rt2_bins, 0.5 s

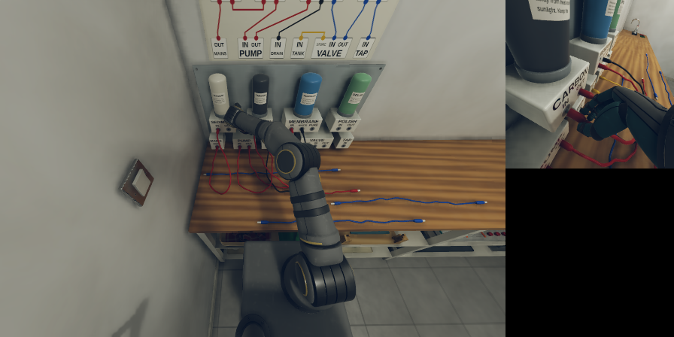R 645 150 1000, 51 16 -85, 2 -98 -17, 13, tips 13 26 104, 20 52 105, 4 53 105. Base. Head 0 52. Camera 15 159 1538, 61 0 -79, 0 -100 0

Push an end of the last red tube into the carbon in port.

0 118 128 126 128 124 127 191 128 126 128 128 131 129 129 130 128 128 128 128 128 128
